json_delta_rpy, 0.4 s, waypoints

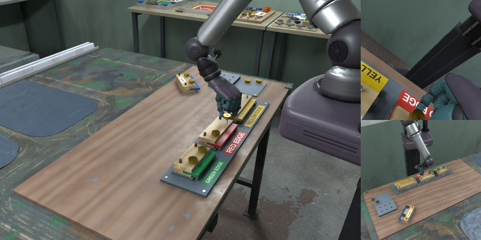R 389 -33 76, 0 0 -100, -98 -18 0, 10, tips 15 29 124, 15 63 125, 6 45 62, -10 43 56, -22 42 51. Base. Camera -96 808 602, 55 -67 -50, -77 -64 1

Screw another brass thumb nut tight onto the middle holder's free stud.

{"arm": {"position": {"x": 0.0, "y": 0.0, "z": -3.7}, "grip": 0.00, "thumb": {"thumb_x": 1.6, "thumb_y": 16.0, "thumb_z": -4.8}, "index": {"index_x": 2.7, "index_y": -15.4, "index_z": -5.4}, "middle": {"middle_x": -0.1, "middle_y": -0.8, "middle_z": 0.6}, "ring": {"ring_x": -0.1, "ring_y": 0.2, "ring_z": -0.2}, "little": {"little_x": 0.5, "little_y": -0.4, "little_z": 0.1}}, "base": {"forward": 0.0, "left": -0.1, "turn_left": 0.0}}
